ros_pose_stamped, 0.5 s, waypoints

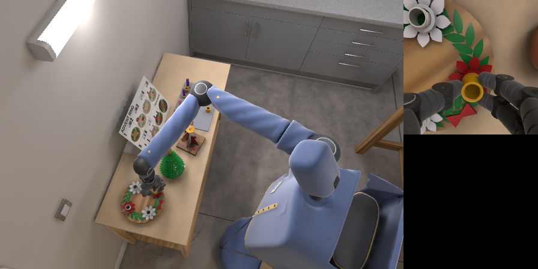R 705 148 77, 1 0 -100, -39 -92 0, 18, tips 0 -21 176, 15 19 178, -15 19 178. Base. Camera 244 424 1576, 25 -42 -87, -85 -52 1
pose: {position: {x: 0.7053, y: 0.1484, z: 0.0765}, orientation: {x: 0.980, y: -0.198, z: 0.003, w: 0.000}}
gripper: {position: 0.0179}
thumb: {thumb_x: 0.0000, thumb_y: -0.0213, thumb_z: 0.1762}
index: {index_x: 0.0152, index_y: 0.0191, index_z: 0.1776}
middle: {middle_x: -0.0152, middle_y: 0.0192, middle_z: 0.1778}
base: {forward: 0.0000, left: 0.0000, turn_left: 0.000}

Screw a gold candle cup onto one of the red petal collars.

pose: {position: {x: 0.7049, y: 0.1469, z: 0.0748}, orientation: {x: 0.762, y: -0.647, z: 0.001, w: 0.000}}
gripper: {position: 0.0028}
thumb: {thumb_x: 0.0000, thumb_y: -0.0125, thumb_z: 0.1728}
index: {index_x: 0.0152, index_y: 0.0129, index_z: 0.1758}
middle: {middle_x: -0.0152, middle_y: 0.0119, middle_z: 0.1760}
base: {forward: -0.0001, left: 0.0000, turn_left: 0.000}
